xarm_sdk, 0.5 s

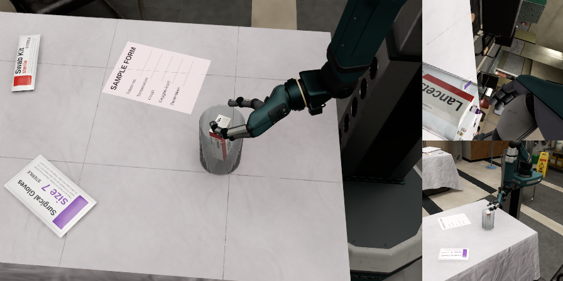R 190 -520 194, -34 -83 -44, 92 -40 4, 57, tips 14 11 125, 21 82 126, 4 83 125. Camera 721 -520 986, -51 -3 -86, -7 100 1
arm.set_servo_cartesian([190.4, -519.6, 194.3, 175.5, 63.6, 62.3])
arm.set_gripper_position(503)
arm.move_thumb(14.4, 10.8, 124.5)
arm.move_index(20.6, 82.2, 125.7)
arm.move_middle(3.6, 83.0, 125.4)

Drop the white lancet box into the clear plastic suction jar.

arm.set_servo_cartesian([185.0, -496.5, 269.0, 183.4, 59.3, 69.4])
arm.set_gripper_position(850)
arm.move_thumb(15.2, -12.2, 123.1)
arm.move_index(20.7, 105.4, 124.2)
arm.move_middle(3.7, 106.2, 125.2)
